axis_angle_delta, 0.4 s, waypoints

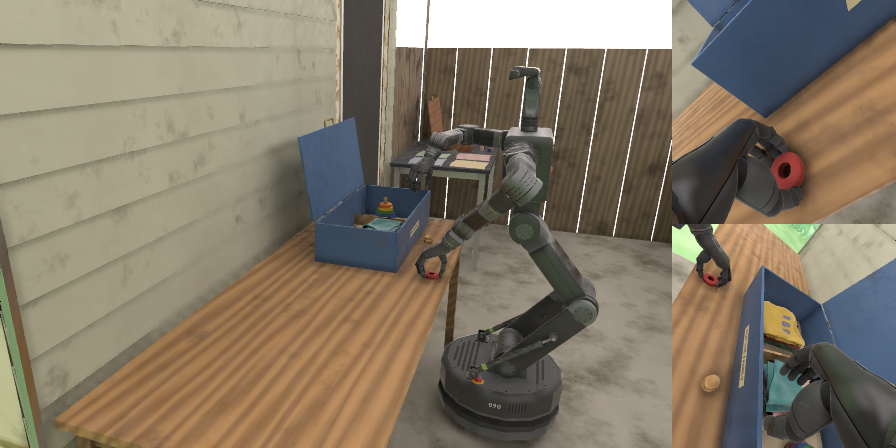R 409 -32 1002, 6 0 -100, 43 90 2, 56, tips 15 11 125, 21 82 125, 4 83 125, -12 83 122, -28 85 110. L 271 384 796, 0 0 -100, -100 -1 0, 45, tips 15 -18 124, 21 -77 125, 4 -78 125, -13 -71 121, -28 -74 109. Base. Camera -21 2176 1572, 33 -89 -31, -94 -35 1

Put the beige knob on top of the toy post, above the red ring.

right position: -6.8 4.3 -1.9; rotation: -0.10 -0.13 0.99 23.2; gripper: 5.3; thumb: 0.0 0.1 0.0; index: 0.0 -0.1 0.0; middle: 0.0 -0.2 0.0; ring: 0.0 -0.1 0.0; little: 0.0 -0.1 -0.1
left position: 0.0 0.0 0.0; gripper: 3.0; thumb: 0.1 -1.3 -0.2; index: -0.1 0.8 -0.1; middle: 0.0 0.4 -0.1; ring: 0.0 0.0 0.0; little: 0.0 0.0 0.0
base: 0.0 0.0 0.0
